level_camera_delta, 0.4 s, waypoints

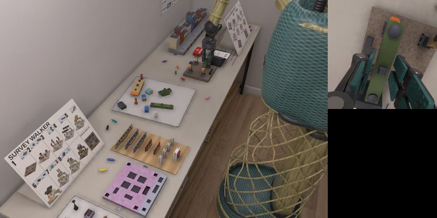R 301 1064 1739, 0 100 0, -90 0 43, 34. Base. Camera 1188, 0 66 75, 100 -1 0

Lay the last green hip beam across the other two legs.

R478454473500511500500 B500500500
